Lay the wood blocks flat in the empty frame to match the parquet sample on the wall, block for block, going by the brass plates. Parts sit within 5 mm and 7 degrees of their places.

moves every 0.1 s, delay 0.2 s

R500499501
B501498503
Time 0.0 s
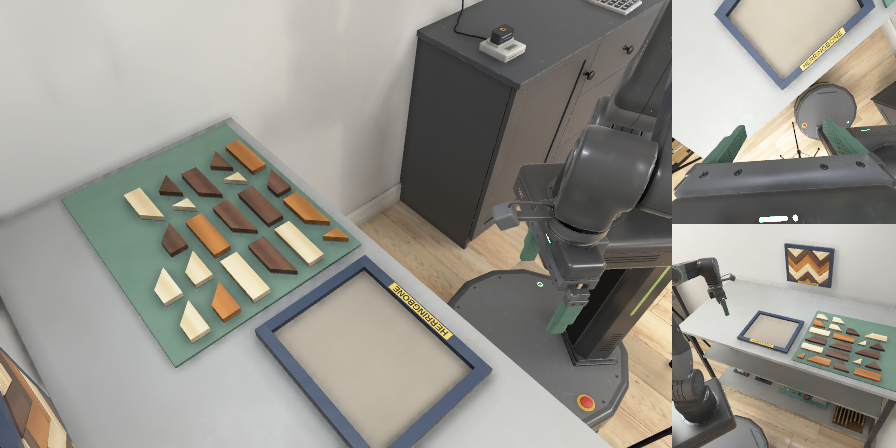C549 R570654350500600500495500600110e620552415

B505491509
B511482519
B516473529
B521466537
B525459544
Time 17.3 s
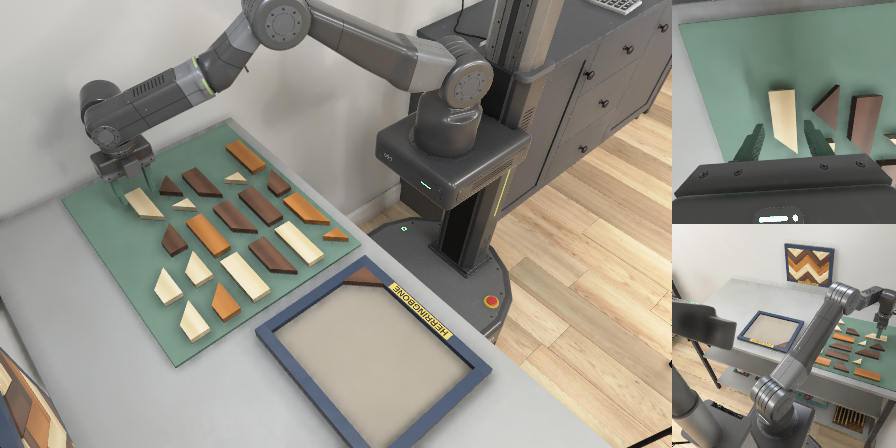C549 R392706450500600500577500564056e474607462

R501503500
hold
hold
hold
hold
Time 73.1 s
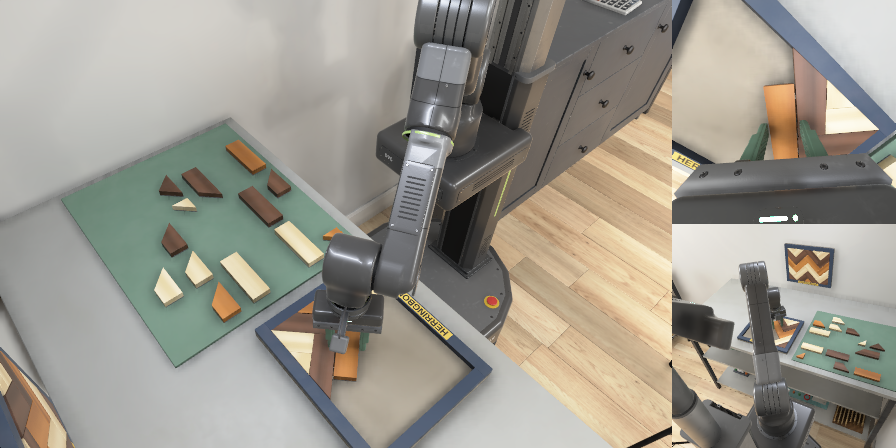C549 R503709361500600500401500511044e539585416

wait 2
R500493501
R500487502500499500511
R496483510500497500500
R492483521500494500500
R486485537500489500500
R481489550500485500500
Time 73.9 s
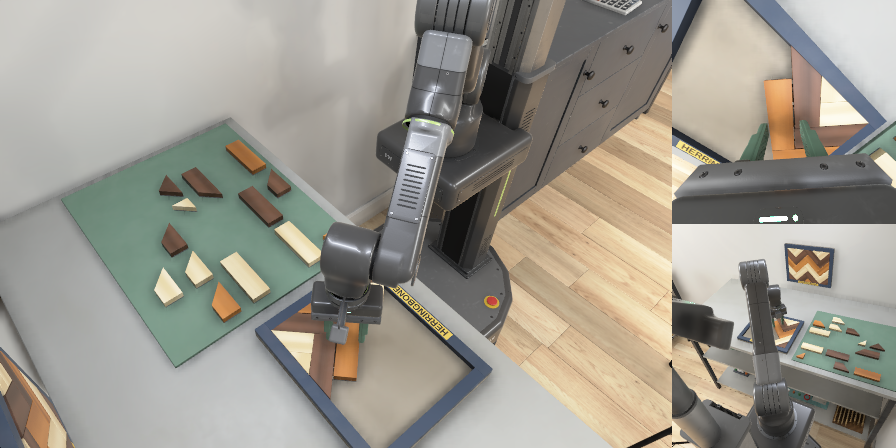C549 R502704363500600500400500507044e540582419

R477494559500483500500
R476498562500482500500
R475499563500481500500
R475499563501481500500
R477500560501481500500
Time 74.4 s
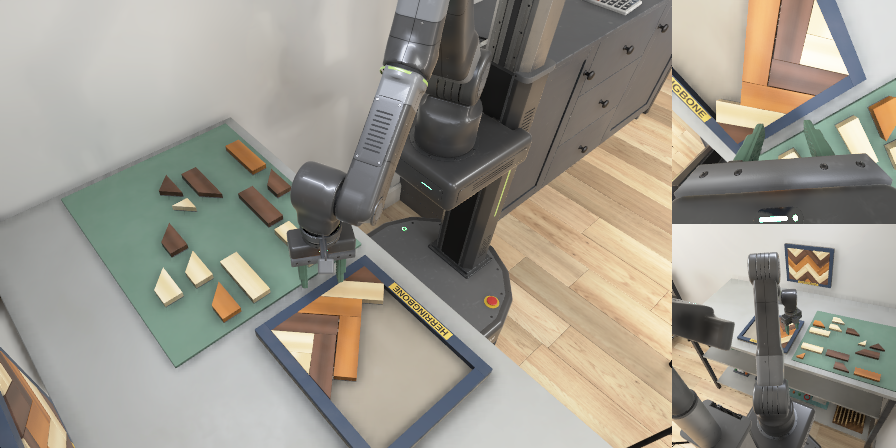C549 R492700389500600500402500481055e534572434

R479501554500481500500
R484503542500481500500
R490504528501483501500
R495507513501487501500
R499508504500492500500
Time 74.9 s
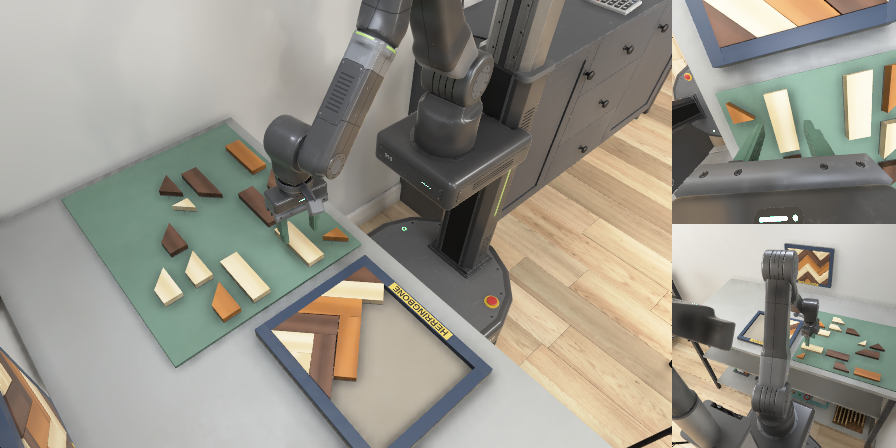C549 R480701420501600499416500445055e526567447

R501505500500496500500
hold
hold
hold
R500510501
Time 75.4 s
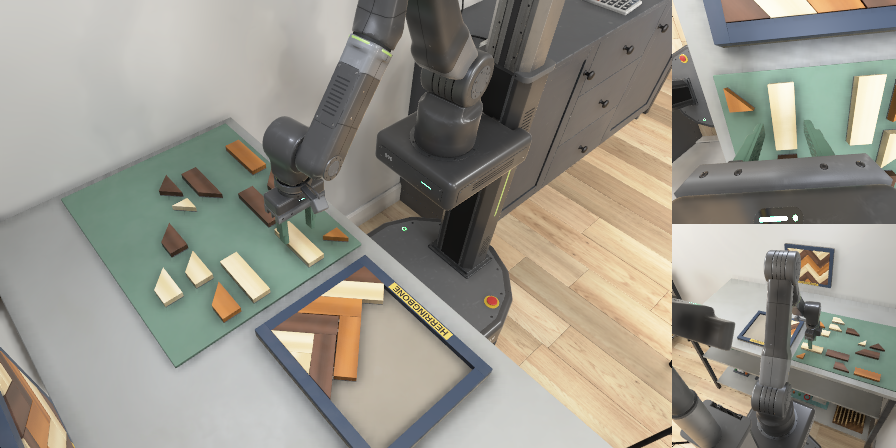C549 R480704422500600500423500436055e524568447

R500519501
R501517501500501500500
R501509501500501500474
R501504501
hold
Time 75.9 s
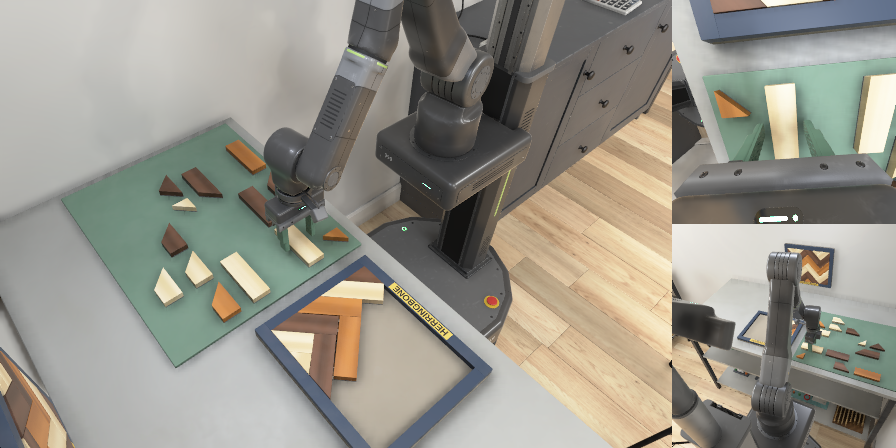C549 R480710422500600500422500437055e521571444

hold
hold
hold
R500497501
R500489501
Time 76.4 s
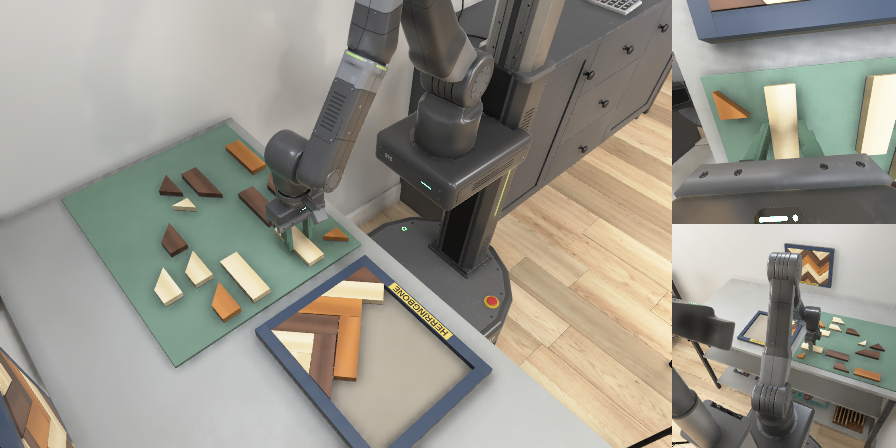C549 R480711422500600500422500437038e520572443

R501481499
R506478492500502500500
R513479483500506500500
R522483470500511500500
R530488458500515500500
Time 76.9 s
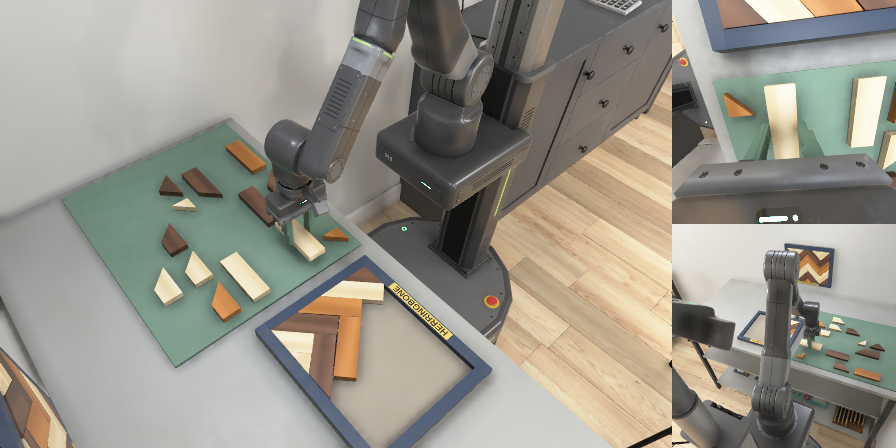C549 R481703419500600500421500439038e524568446

R535493450500517500500
R537497448499518500500
R537499447499519500500
R537500447499519500500
R535500449500519500500
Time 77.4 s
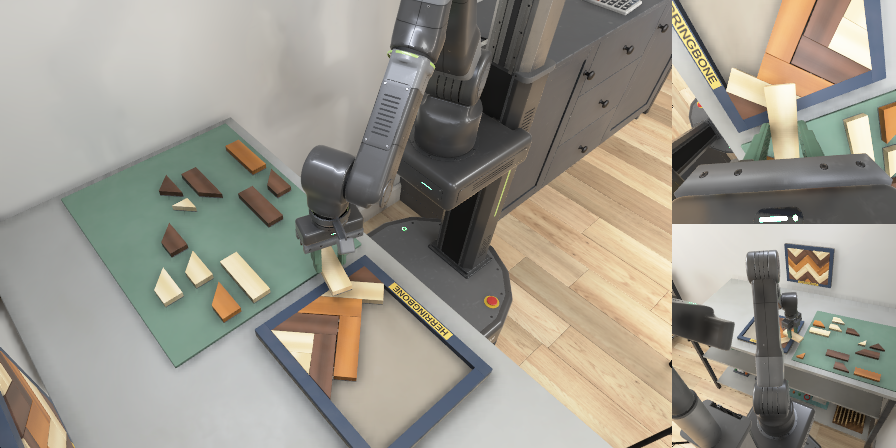C549 R498699395500600500406500465038e536568439

R532501454500519499500
R524504466499518499500
R516506479499516500500
R507508490499513500500
R502510498499508500500
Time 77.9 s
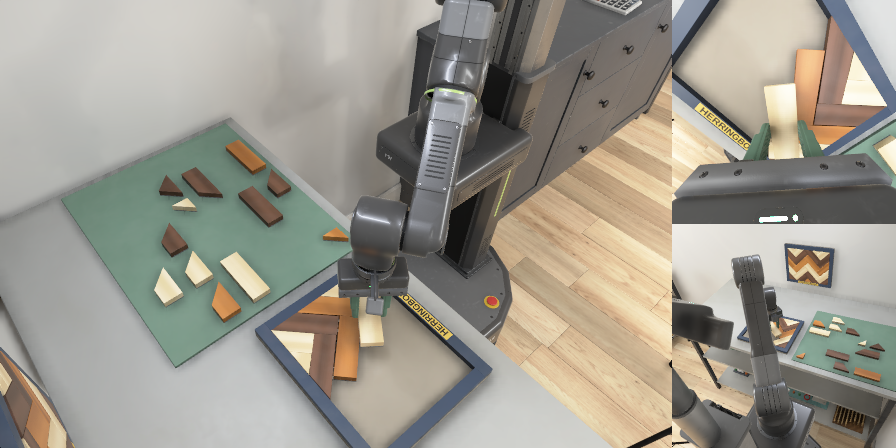C549 R514701370500600501400500499038e546574426

R500509501500504500500
R500507502
hold
R500500502499500500500
hold
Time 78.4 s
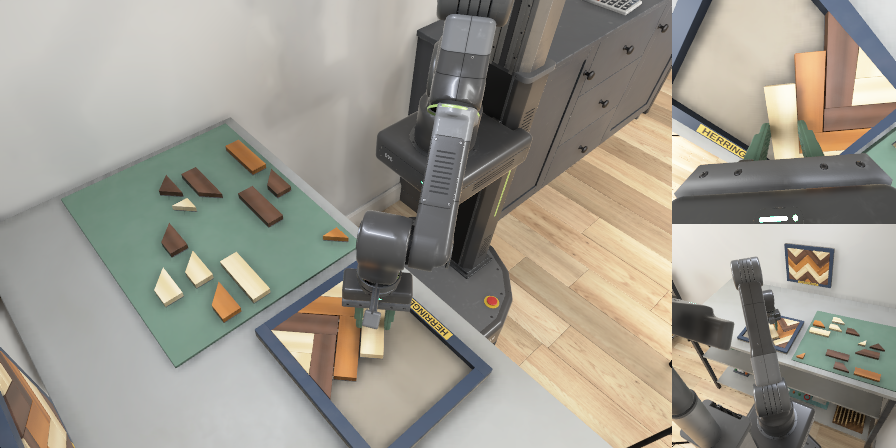C549 R515705369500600501401500510038e546577422

R500499501
hold
hold
R500503502
R500506503
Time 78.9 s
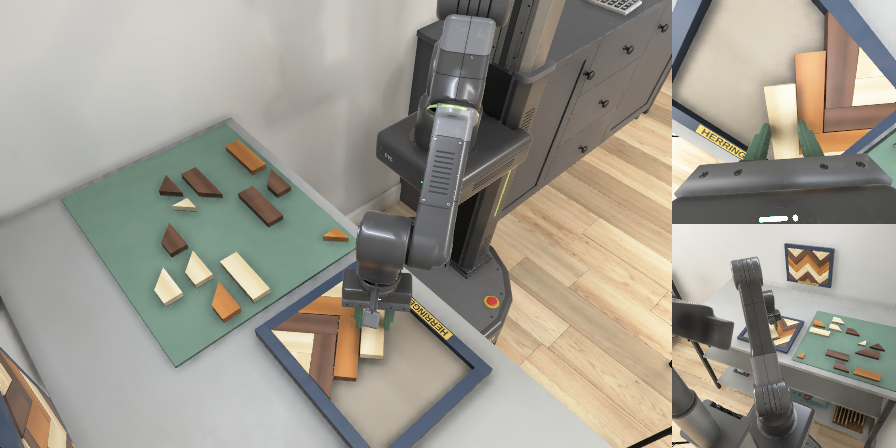C549 R515706369500600500401500510038e546577422

R499507504
R497505504
R498503503
R500501502500500500510
R500500501500500500506
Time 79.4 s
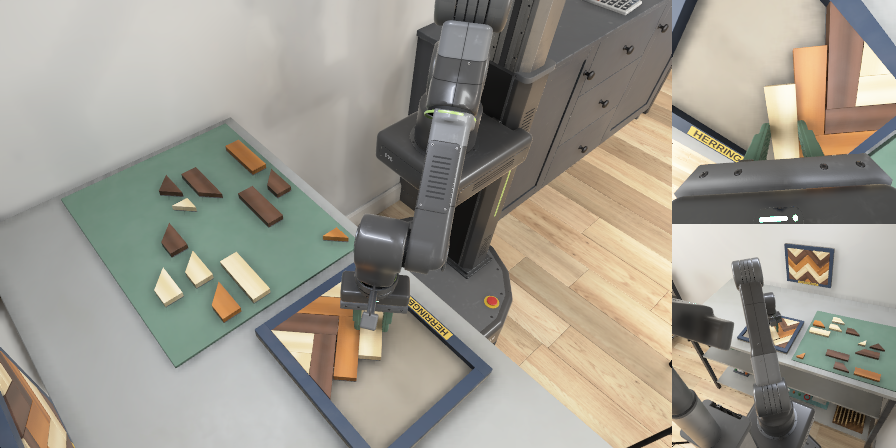C549 R514709370500600500401500510038e546579421

hold
hold
hold
hold
hold
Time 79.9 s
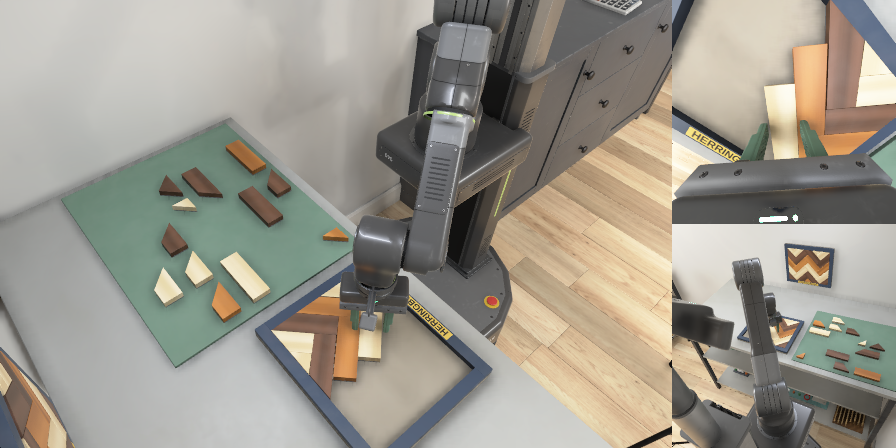C549 R514709370500600500401500510044e545579421

hold
R501493501
R499487502500500500511
R493484508500504500500
R485483516500510500500
R474485528500517500500
R465489538500523500500
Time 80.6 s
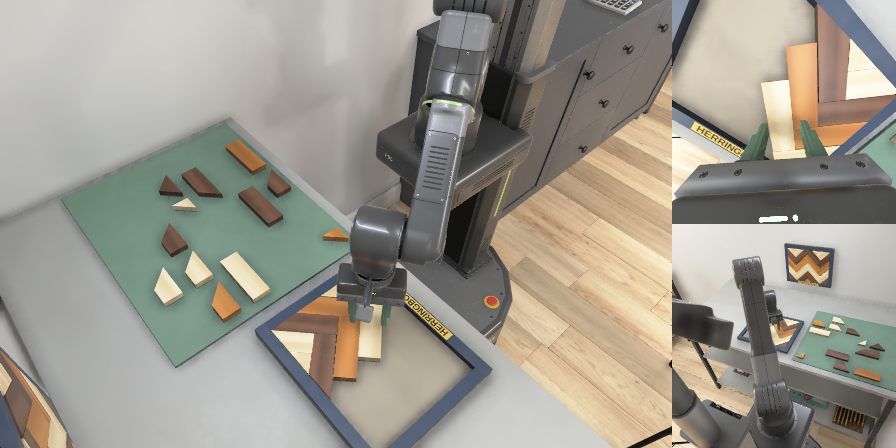C549 R512704372500600500401500515044e545577423

R458494545500527500500
R455497547500529500500
R454499548500530500500
R455499548500529500500
R455500548500529501500
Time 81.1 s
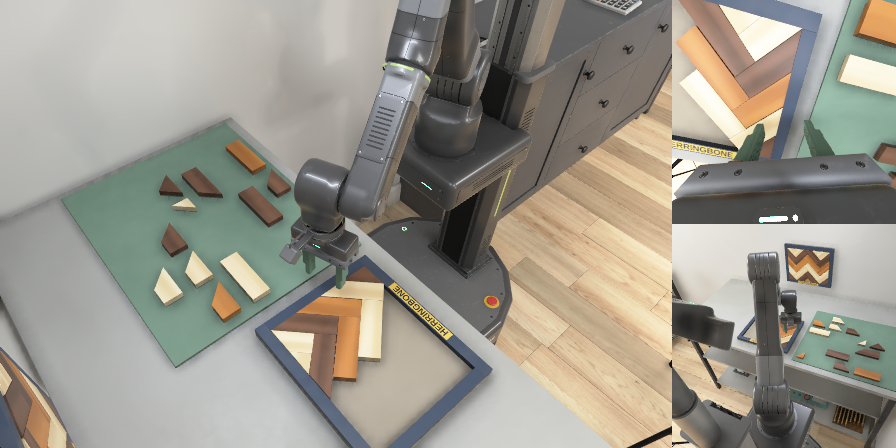C549 R494700391500600500415500553055e535571435

R455499548501530501500
R455499548501530500500
R454500547500529500500
R454500547500529501500
R455499547501530501500
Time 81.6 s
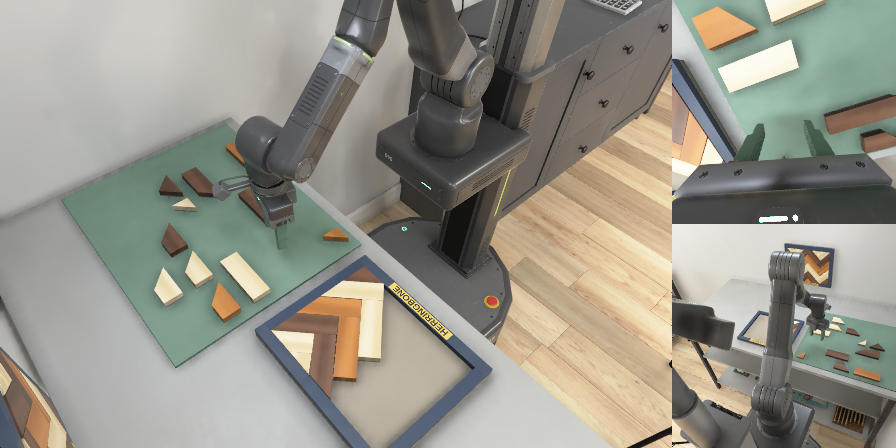C549 R467700419501600500462500593055e520570447

R455499547501530500500
R454499547500529500500
R455500548500529501500
R456499547500529501500
R458500544501529500500
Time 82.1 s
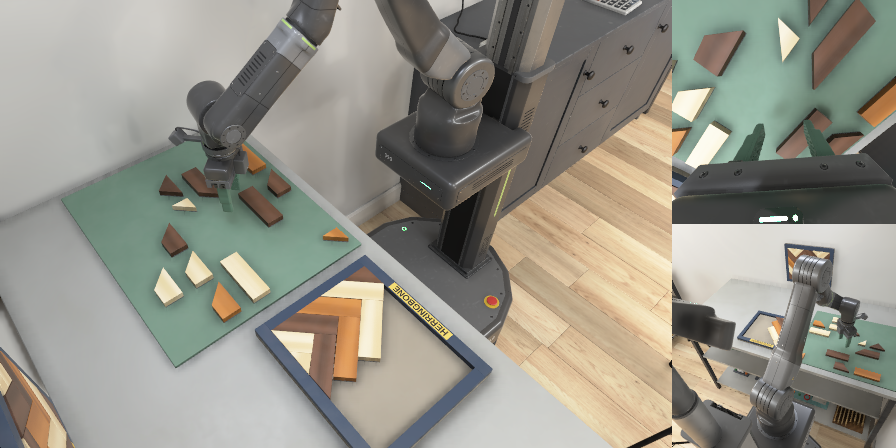C549 R442700445501600499518500598055e505573459

R461501540501529500500
R471503530500528501500
R481504520500526501500
R492506509501519501500
R498507503501512501500
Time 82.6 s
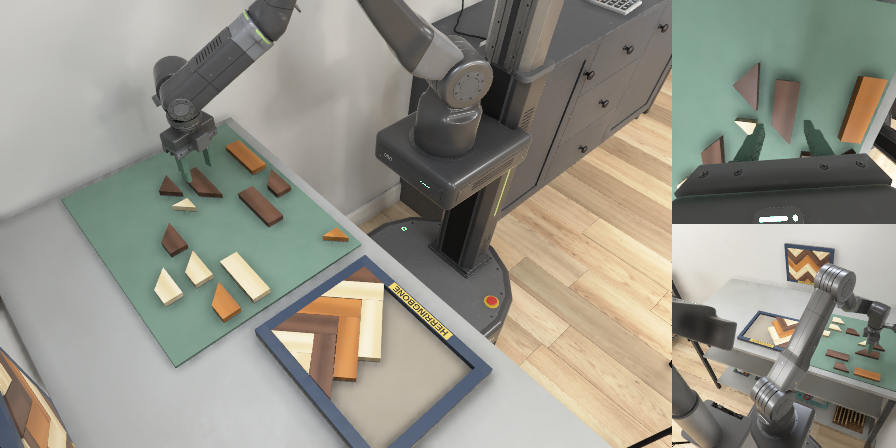C549 R422701466500600499566500575055e492580470

R501505499500506500500
hold
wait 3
R502499500
R502499499
hold
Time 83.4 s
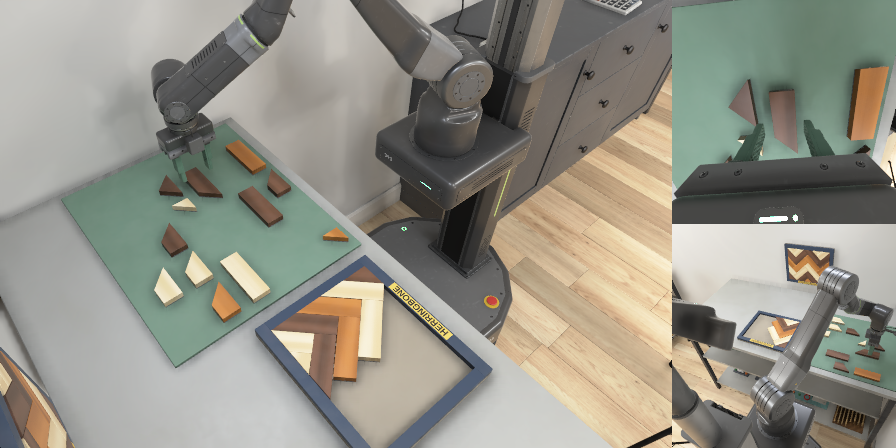C549 R420704468500600500577500563055e489583471

R502499499
hold
hold
R501509500
R501518500
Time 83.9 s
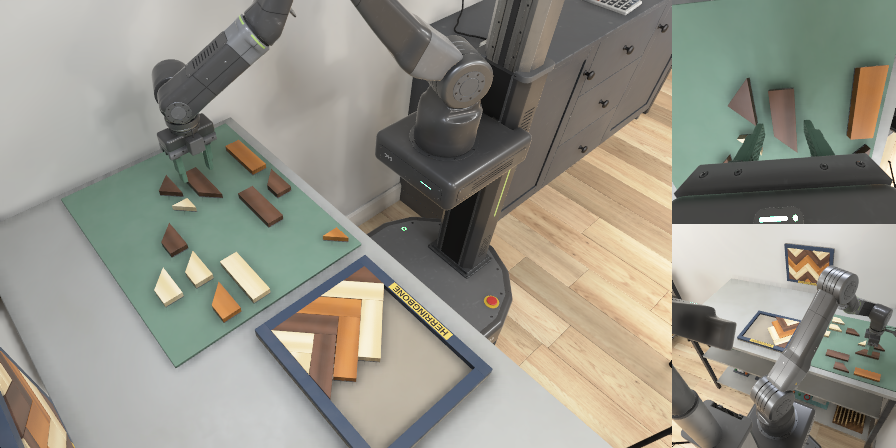C549 R421704467500600500577500563055e489583471

R501517500
R502510500500500501474
hold
hold
hold
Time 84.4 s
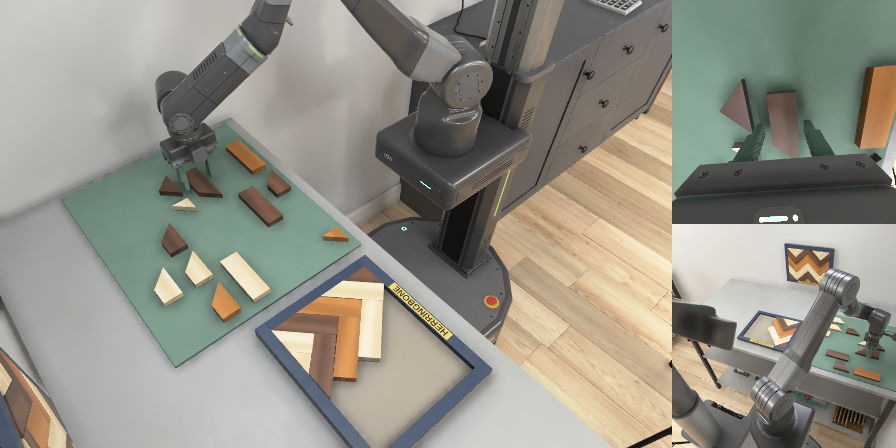C549 R421711467500600500577500563055e486586470

hold
hold
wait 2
R501498500
R501490500
R502481499
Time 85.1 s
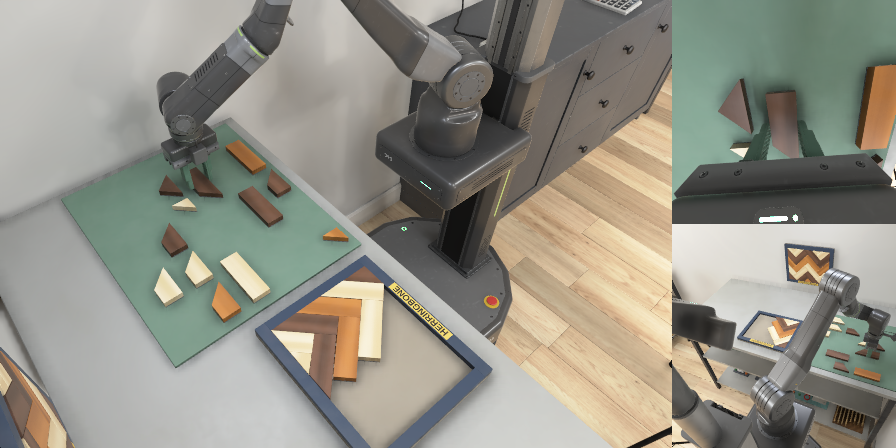C549 R421711467500600500577500563038e486586470

R509477494500496500500
R518478486500491500500
R530482474500483500500
R541487465500477500500
R548493459500473500500
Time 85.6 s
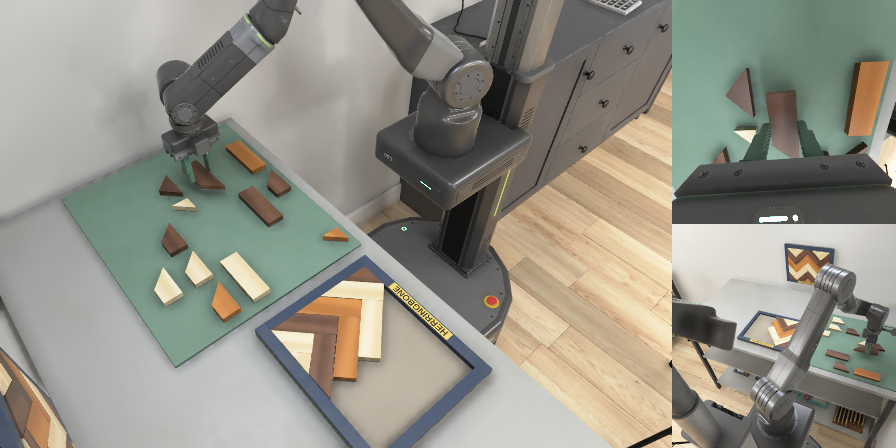C549 R424702464499600500573501568038e492580470

R551497456500471499500
R552499455500470499500
R552499456500470500500
R553499456500470500500
R553499456500471499500
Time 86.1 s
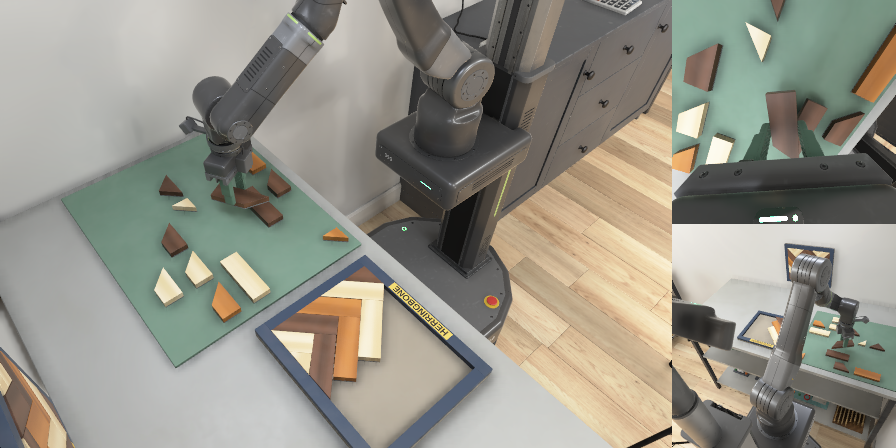C549 R449699442500600500531500595038e508571459

R552499456500471499500
R551500456499470500500
R551500456499470500500
R551499456500471499500
R552499456500471499500
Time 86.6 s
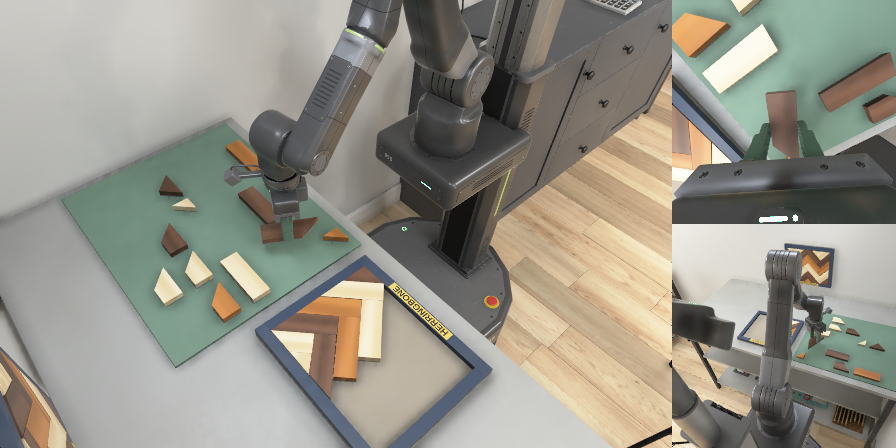C549 R474699420500600501481499598038e525567448

R552499455499470499500
R551499455499470500500
R551500456500471500500
R549500458500471499500
R544501462499470499500
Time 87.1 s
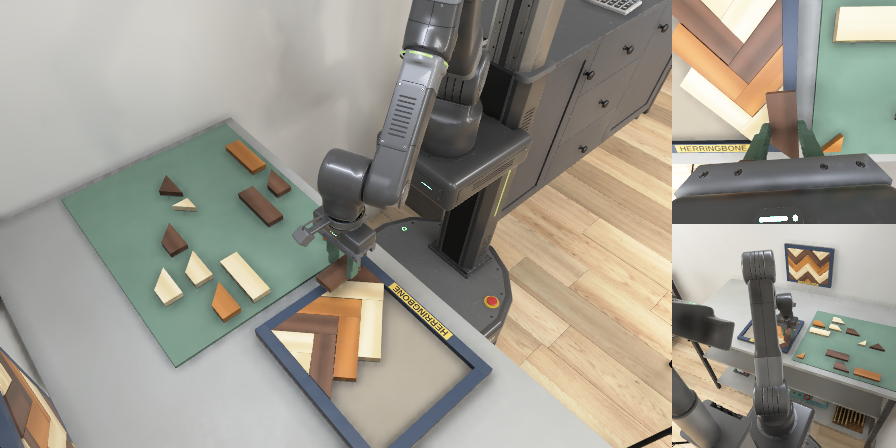C549 R505699393499600500427499568038e541567437

R533503471499472499500
R522506482500475500500
R510509492500481500500
R502510498499487500500
R500509500
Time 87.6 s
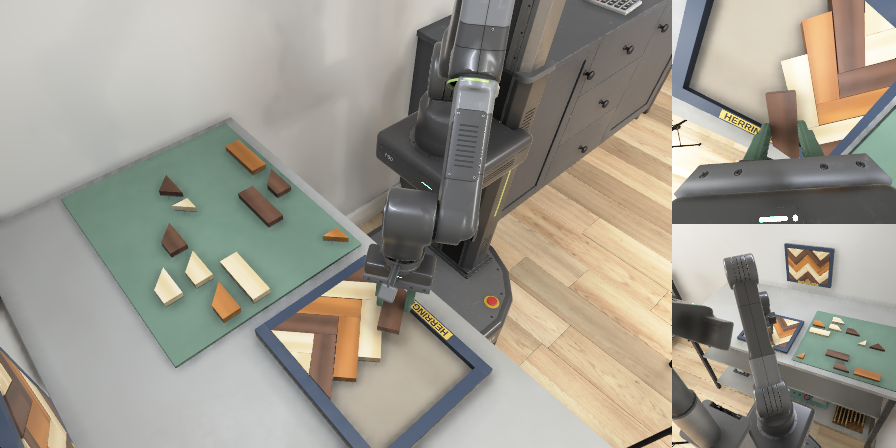C549 R526701375500600501402500522038e553571428

R500507501500498500500
hold
hold
hold
hold
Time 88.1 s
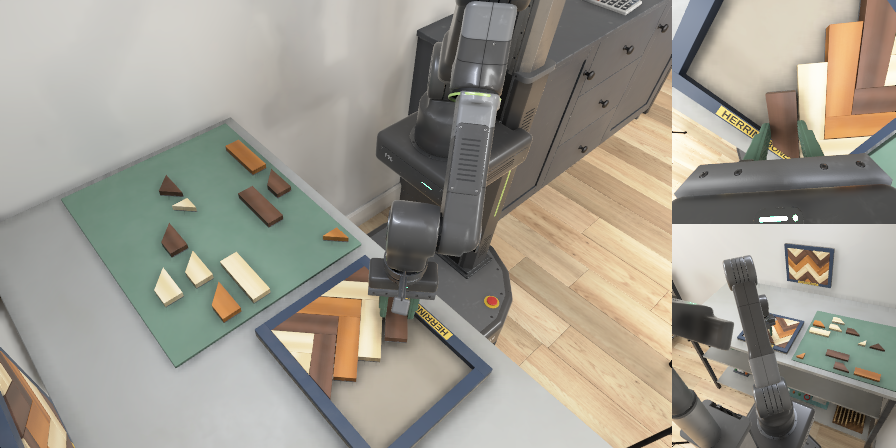C549 R526705374500600500400500510038e552574425

hold
R499500503
hold
R499499502
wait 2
R500503502
R500507502
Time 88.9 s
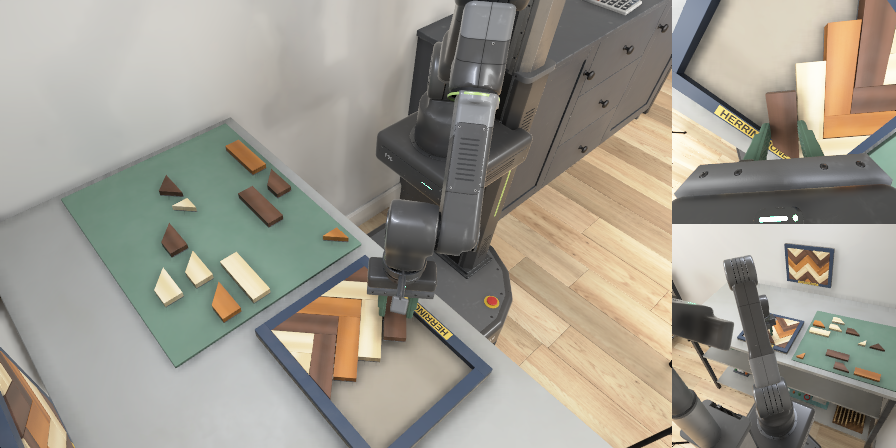C549 R526705375500600500400500510038e552574425

R499508505
R498505508
R498502506
R499501502500500500510
R500501501500500500506
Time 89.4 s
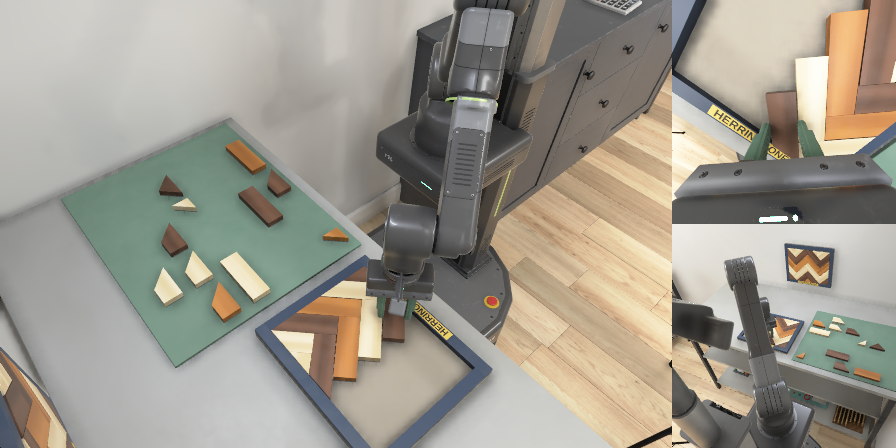C549 R525709376500600500400500510038e552575424

hold
hold
hold
hold
hold
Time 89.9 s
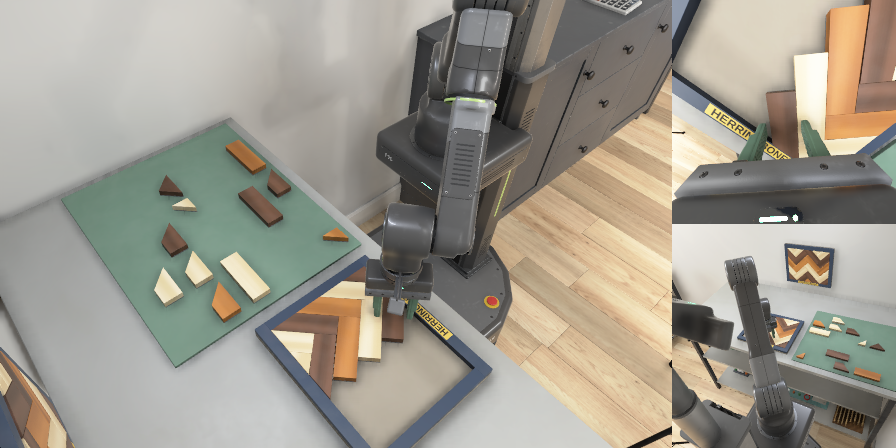C549 R525709376500600500400500510047e551575424

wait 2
R500493501
R499487503500501500500
R496483509500506500500
R492483518500512500500
R485486531500521500500
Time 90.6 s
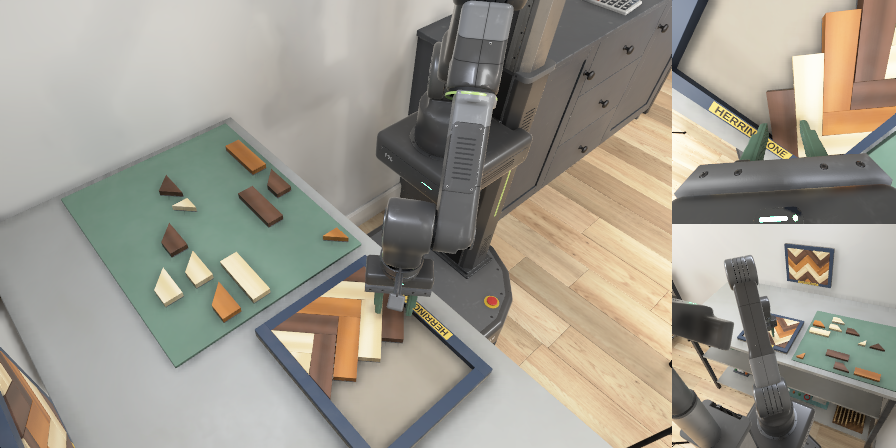C549 R525707377500600500401500510044e552573425

R479489542500530500500
R475494550500535500500
R474497553500537500500
R473499554500537500500
R473500553500537500500
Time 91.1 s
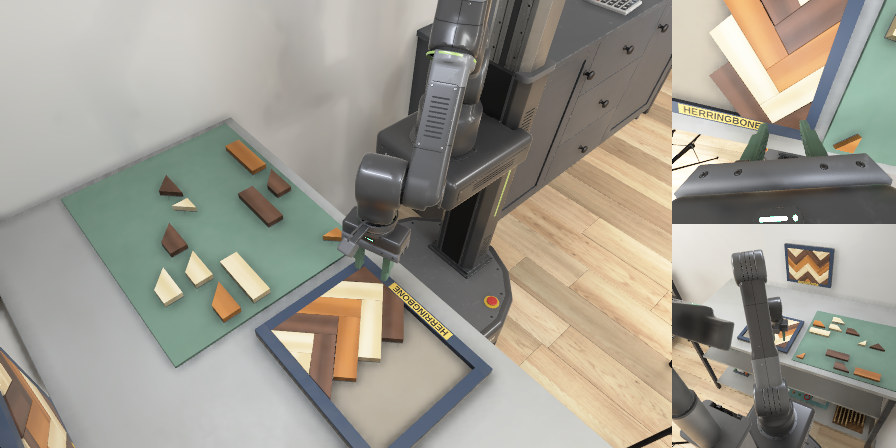C549 R515700397500600500419500558044e547566437

R474500551500538500500
R477501547500538501500
R483503536501536501500
R489505523501532500500
R495507511500524500500
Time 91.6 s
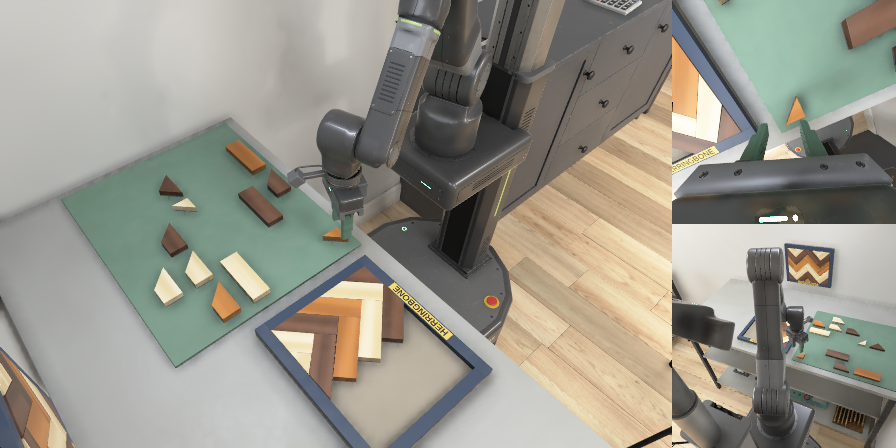C549 R501701424500600499477501597044e538561450

R499508504500516500500
R500505500500508500500
hold
hold
hold
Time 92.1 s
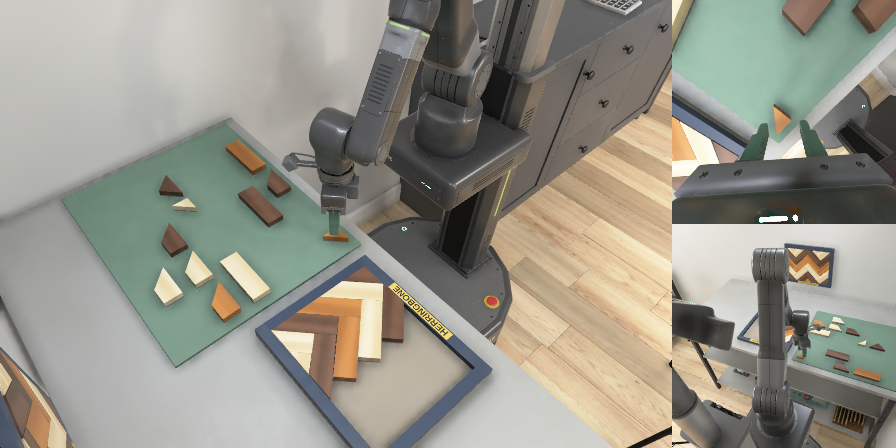C549 R499704428500600500510500600044e534562450

hold
hold
R501500500
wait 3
R501510501
R501519501
R501517500500501501500
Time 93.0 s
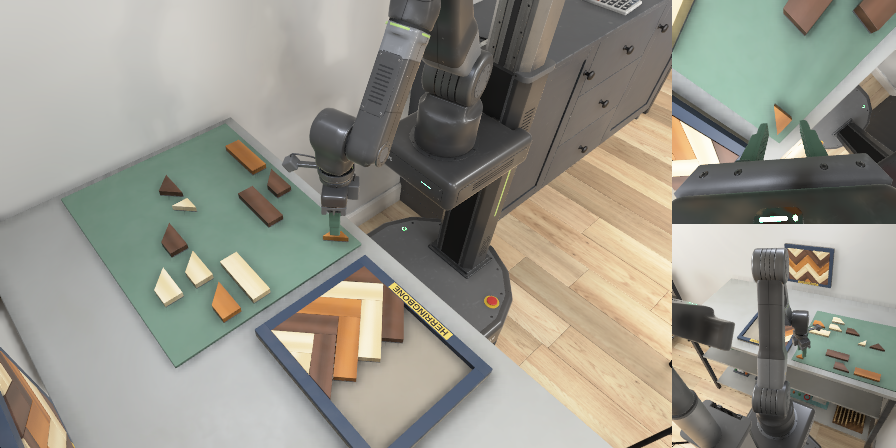C549 R499704428500600500509500600044e534562450

R500510500500501501473
R501504501500500500500
hold
hold
hold
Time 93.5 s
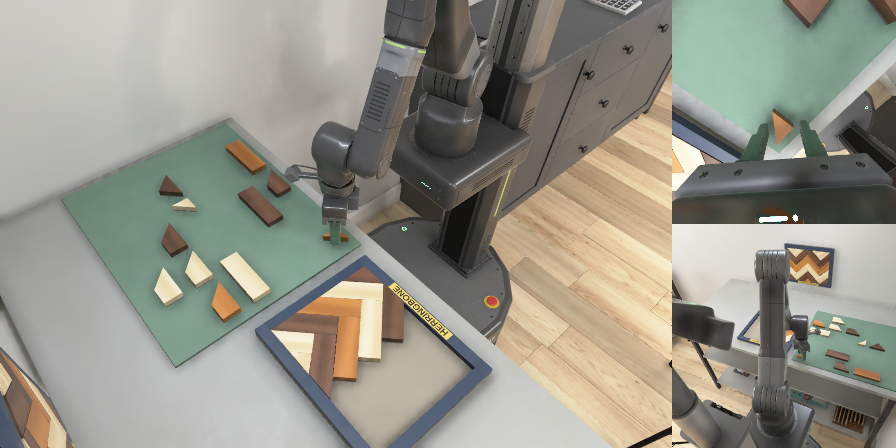C549 R500711428500600500510500600044e531567444

hold
R500498501
R500490501
R501481499500499500500
R505477494500493500500
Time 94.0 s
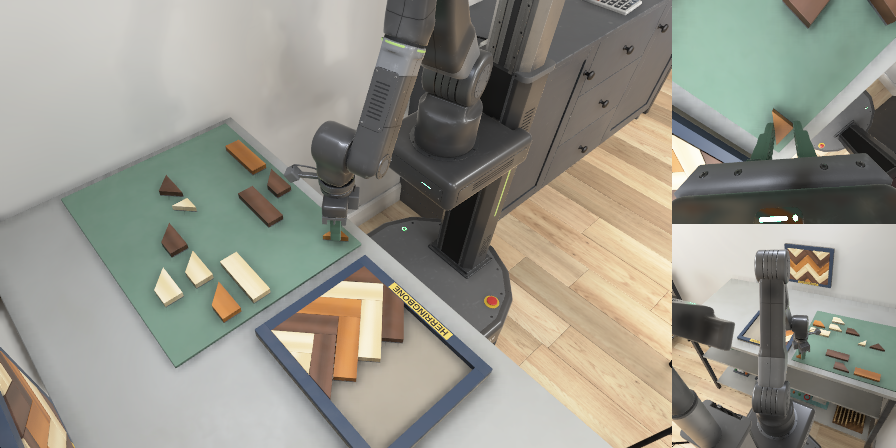C549 R500710428500600500510500600026e531566444

R510479486500485500500
R517483475500473500500
R522488465500462500500
R526494459500456500500
R529498456500453500500
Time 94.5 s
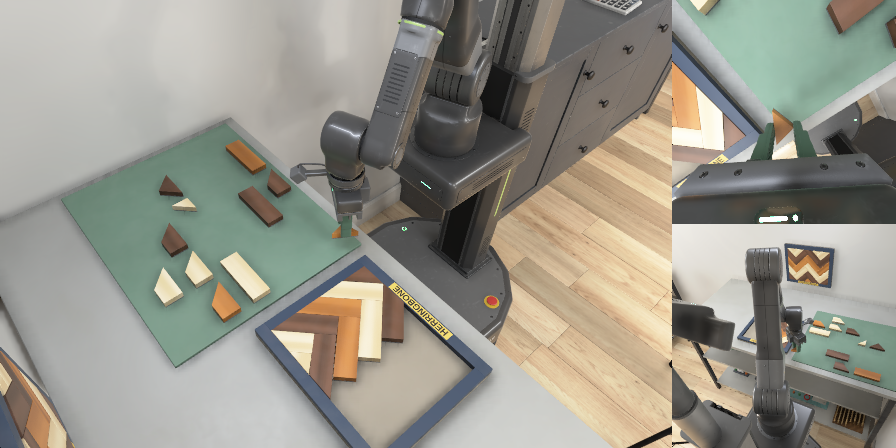C549 R505700420500600500479500598026e539561449

R529499456500452500500
R529499456500452499500
R528500456500452499500
R528500456499452499500
R527500458499452500500
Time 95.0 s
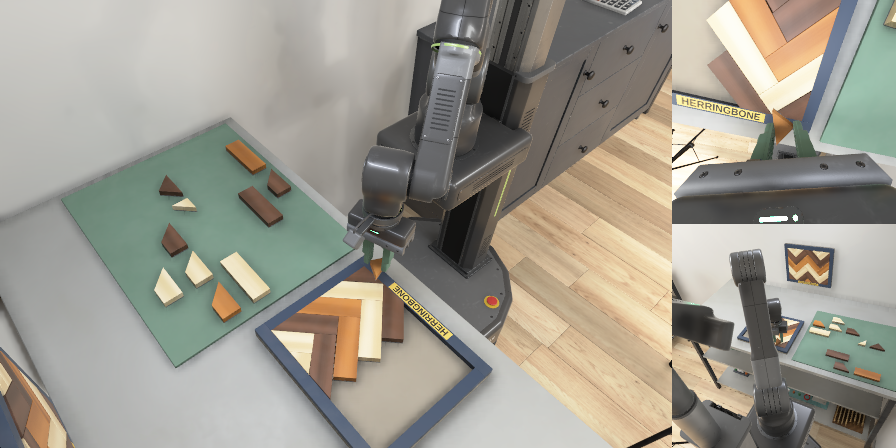C549 R520699395500600501411499545026e549564440

R525501462500452500500
R519503472500454500500
R512506482499459499500
R505509492499469499500
R501511498500479500500
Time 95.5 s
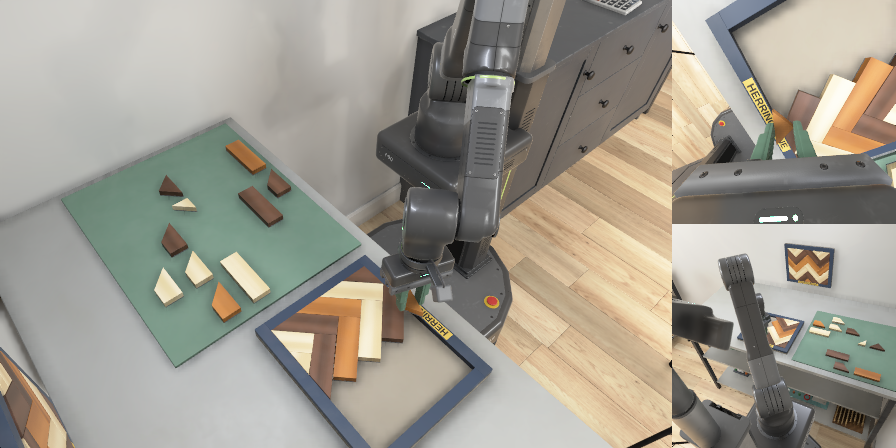C549 R532701375499600501409500459026e556570429

R500509501500489500500
R500506502
R500503502
hold
hold
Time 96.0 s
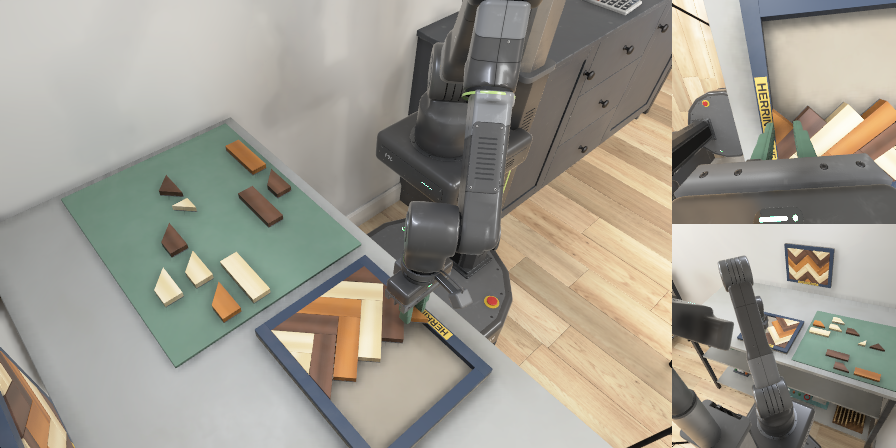C549 R533705374500600500423500436026e556573425

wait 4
R499499502
hold
hold
hold
R500503501
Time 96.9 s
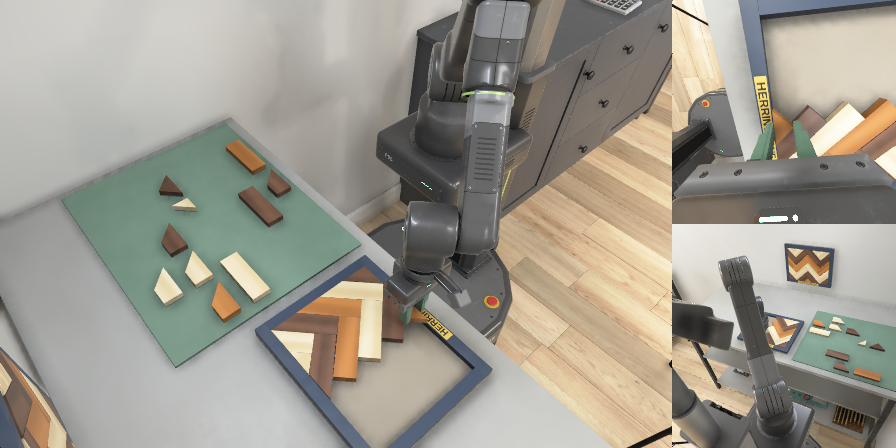C549 R533706374500600500423500437026e556573425

R500507502
R499507505
R498505507
R499503505
R500502502500500500510
R501501501500500500506
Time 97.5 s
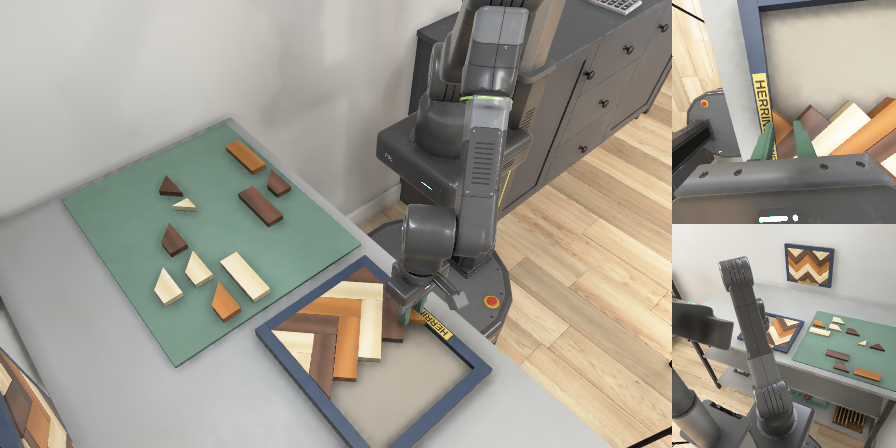C549 R532708375500600500423500437026e556574424

hold
R500499501
hold
hold
R500499501
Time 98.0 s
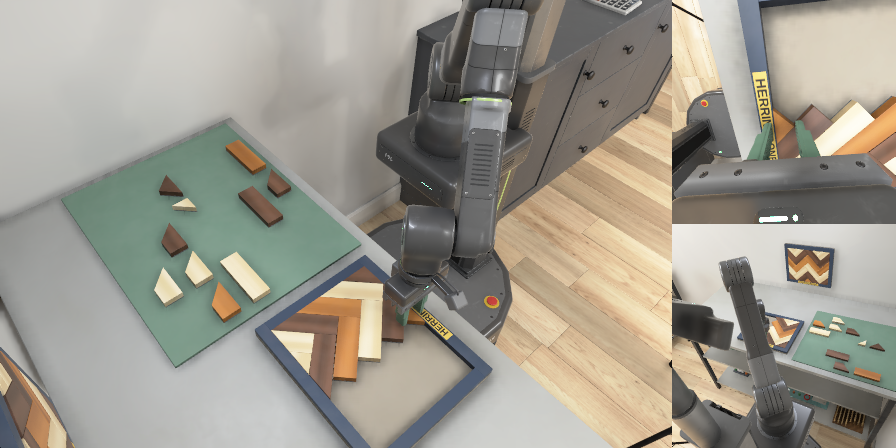C549 R533709376500600500423500437032e556575423

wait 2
R500493501
R499487502499500500523
R495484509
R489483517
R479485528
R471489539
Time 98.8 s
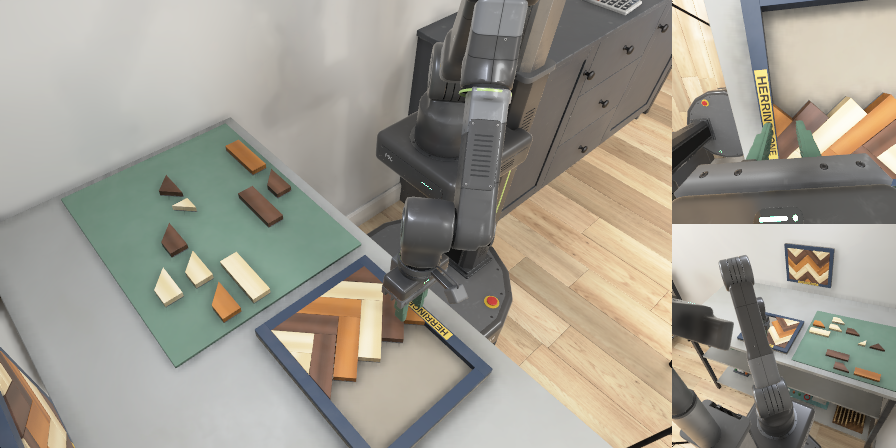C549 R532705377500600500423500437044e555572427

R466494546
R464497549
R464499549
R464499549
R463500549
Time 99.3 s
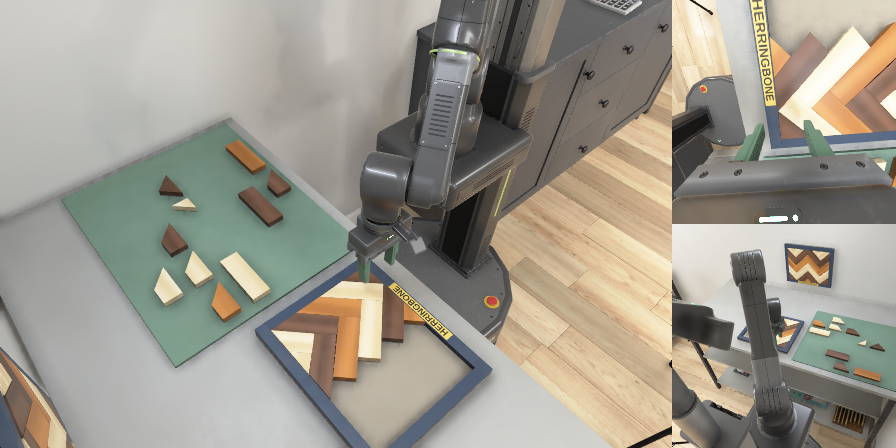C549 R516700397501600499423500437055e547565439

R463500549
R463500550501500501500
R463499549
R463499549
R463499549
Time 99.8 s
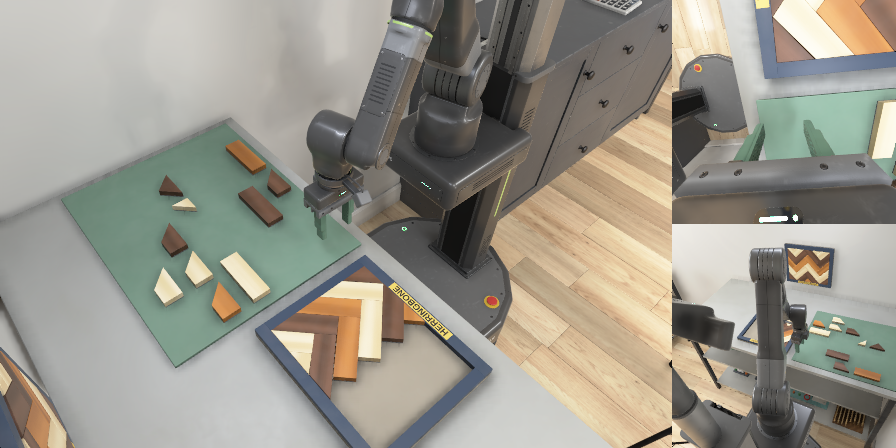C549 R499700421501600499423500437055e535562451

R463500549
R464500548
R465500546
R468501542
R476503532
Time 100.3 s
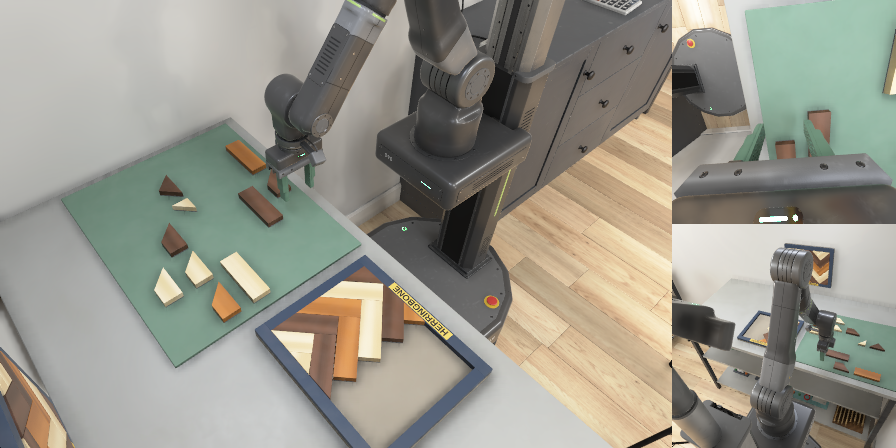C549 R477700451500600500423500437055e522562463

R484505521
R492507510
R498508503
hold
R501501500
